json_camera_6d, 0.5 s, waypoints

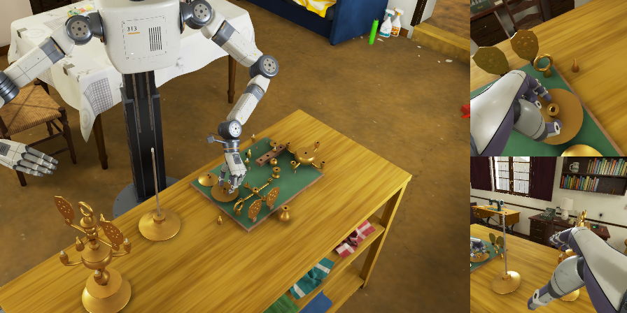R -574 16 1416, 61 40 68, 72 7 -69, 96, tips 15 -12 123, 21 106 124, 4 106 125, -13 107 122, -28 104 102. L -36 118 1804, -34 83 44, -60 -55 58, 24, tips 15 -20 124, 15 -73 125, 6 -43 74, -10 -40 66, -22 -39 60. Base. Camera 2156, 4 -75 -66
{"right": {"position": [-0.574, 0.016, 1.416], "rotation": [0.326, -0.914, 0.243, 0.719, 0.072, -0.691], "gripper": 0.096, "thumb": [0.015, -0.012, 0.123], "index": [0.021, 0.106, 0.124], "middle": [0.004, 0.106, 0.125], "ring": [-0.013, 0.107, 0.122], "little": [-0.028, 0.104, 0.102]}, "left": {"position": [-0.036, 0.118, 1.804], "rotation": [-0.727, 0.061, -0.684, -0.595, -0.552, 0.584], "gripper": 0.024, "thumb": [0.015, -0.020, 0.124], "index": [0.015, -0.073, 0.125], "middle": [0.006, -0.043, 0.074], "ring": [-0.010, -0.040, 0.066], "little": [-0.022, -0.039, 0.060]}, "base": [0.000, 0.000, 0.000]}

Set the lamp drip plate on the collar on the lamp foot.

{"right": {"position": [-0.574, 0.016, 1.416], "rotation": [0.326, -0.914, 0.243, 0.719, 0.072, -0.691], "gripper": 0.096, "thumb": [0.015, -0.012, 0.123], "index": [0.021, 0.106, 0.124], "middle": [0.004, 0.106, 0.125], "ring": [-0.013, 0.107, 0.122], "little": [-0.028, 0.104, 0.102]}, "left": {"position": [-0.037, 0.123, 1.806], "rotation": [-0.728, 0.062, -0.683, -0.596, -0.551, 0.585], "gripper": 0.018, "thumb": [0.015, -0.022, 0.124], "index": [0.016, -0.071, 0.125], "middle": [0.006, -0.043, 0.074], "ring": [-0.010, -0.040, 0.066], "little": [-0.021, -0.039, 0.059]}, "base": [0.000, 0.000, 0.000]}
